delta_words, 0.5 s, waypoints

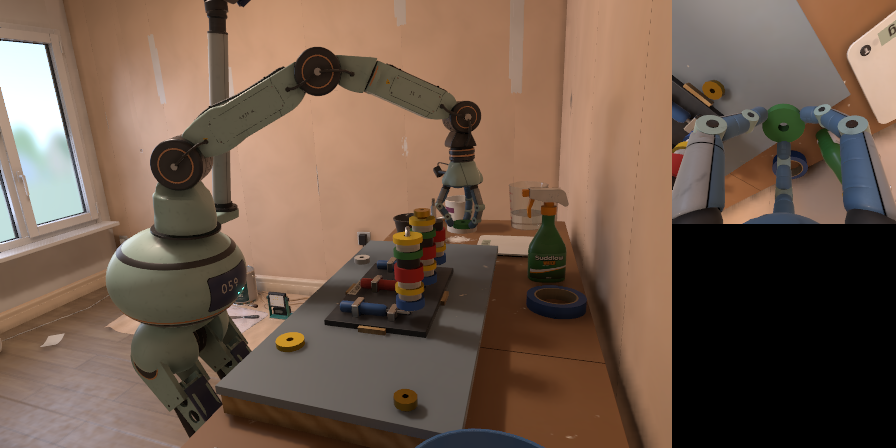R 293 292 1059, 1 100 1, 100 -1 -5, 43, tips 0 -30 146, 26 14 146, -26 15 146. Base. Camera 1196, -2 25 97, 100 8 0

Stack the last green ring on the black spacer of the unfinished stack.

R left 98 up 132 near 123 tipleft 1 close 15t500504499i493497498m508496498 B500500500
